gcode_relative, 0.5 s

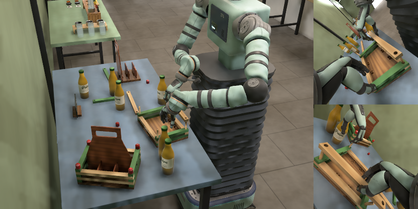R 327 91 124, 0 0 -100, 99 16 0, 15, tips 14 24 104, 18 52 106, 3 52 104. L 401 250 124, 0 0 -100, -27 96 0, 34, tips 13 -16 105, 18 -62 106, 4 -63 106. Base. Camera 802 1418 1019, -24 -81 -54, -96 29 -1

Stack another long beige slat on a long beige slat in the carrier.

T1 G91 G1 X-0.5 Y1.2 Z-1.6 A-0.2 B0.0 C0.4 S0.7
T2 G91 G1 X0.0 Y0.0 Z0.0 A0.0 B0.0 C0.0 S34.4
